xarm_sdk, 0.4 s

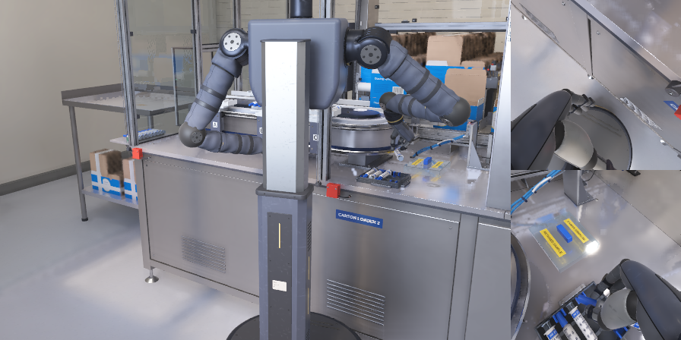R 460 -280 927, 27 33 -90, 24 -93 -27, 1, tips 15 35 124, 16 57 125, 7 45 63, -10 43 56, -22 42 51. L 239 81 765, -8 -69 -72, -51 -59 62, 96, tips 15 12 123, 21 -106 124, 4 -106 125, -13 -107 122, -28 -104 102. Base. Camera -1548 -453 1416, 90 34 -28, 35 -93 -2
right.set_servo_cartesian([460.4, -279.8, 927.0, -163.1, -19.3, 8.8])
right.set_gripper_position(13)
right.move_thumb(14.8, 34.8, 124.3)
right.move_index(15.9, 57.5, 125.3)
right.move_middle(6.7, 45.1, 62.6)
right.move_ring(-10.0, 43.3, 55.6)
right.move_little(-22.1, 42.2, 50.6)
left.set_servo_cartesian([238.6, 81.1, 765.5, 139.5, -17.8, -26.2])
left.set_gripper_position(850)
left.move_thumb(15.0, 12.0, 123.1)
left.move_index(21.1, -105.7, 124.2)
left.move_middle(4.0, -106.2, 125.3)
left.move_ring(-12.5, -106.9, 121.5)
left.move_little(-28.1, -104.4, 102.2)
base.move(0.0, 0.0, 0.0)

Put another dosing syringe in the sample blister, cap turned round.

right.set_servo_cartesian([469.5, -260.4, 878.6, -163.0, -19.3, -16.9])
right.set_gripper_position(0)
right.move_thumb(15.9, 47.1, 120.5)
right.move_index(17.5, 46.6, 121.6)
right.move_middle(6.6, 45.2, 63.1)
right.move_ring(-10.2, 43.5, 55.5)
right.move_little(-21.7, 42.2, 50.5)
left.set_servo_cartesian([238.7, 81.3, 765.3, 139.4, -17.8, -26.2])
base.move(0.1, 0.0, 0.0)
